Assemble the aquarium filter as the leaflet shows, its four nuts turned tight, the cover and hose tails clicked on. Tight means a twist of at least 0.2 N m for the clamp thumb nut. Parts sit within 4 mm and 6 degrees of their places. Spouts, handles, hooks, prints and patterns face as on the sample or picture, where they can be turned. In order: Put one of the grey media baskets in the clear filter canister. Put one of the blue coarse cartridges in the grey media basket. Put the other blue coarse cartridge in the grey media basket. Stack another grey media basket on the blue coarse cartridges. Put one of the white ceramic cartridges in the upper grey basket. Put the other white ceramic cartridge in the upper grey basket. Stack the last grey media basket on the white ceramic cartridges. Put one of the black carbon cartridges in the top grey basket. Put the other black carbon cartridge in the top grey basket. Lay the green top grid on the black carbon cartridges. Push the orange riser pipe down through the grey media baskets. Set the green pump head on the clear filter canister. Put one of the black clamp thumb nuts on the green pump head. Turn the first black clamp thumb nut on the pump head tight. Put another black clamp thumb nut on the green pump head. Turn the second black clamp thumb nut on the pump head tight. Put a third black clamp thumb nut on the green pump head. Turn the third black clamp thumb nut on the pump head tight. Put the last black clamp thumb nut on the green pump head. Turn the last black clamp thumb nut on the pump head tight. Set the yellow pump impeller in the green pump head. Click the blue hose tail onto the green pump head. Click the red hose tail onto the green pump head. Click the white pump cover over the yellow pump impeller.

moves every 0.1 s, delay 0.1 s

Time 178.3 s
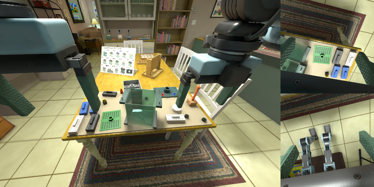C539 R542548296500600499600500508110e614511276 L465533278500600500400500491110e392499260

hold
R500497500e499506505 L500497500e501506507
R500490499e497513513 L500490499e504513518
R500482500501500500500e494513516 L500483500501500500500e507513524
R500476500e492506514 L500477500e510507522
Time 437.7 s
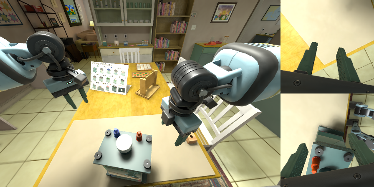C539 R527581293500600500534500406074e604518291 L440569318500600500435500424035e380533271

hold
hold
hold
hold
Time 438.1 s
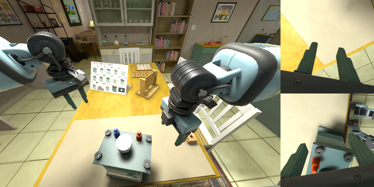C539 R527582293500600500534500406074e604518291 L440569318500600500435500424035e380533271

hold
hold
hold
hold
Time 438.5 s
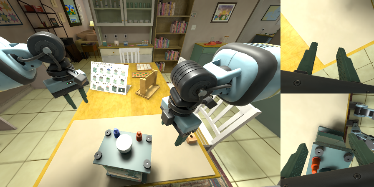C539 R527581293500600500534500406074e604518291 L440569318500600500435500424035e380533271

done
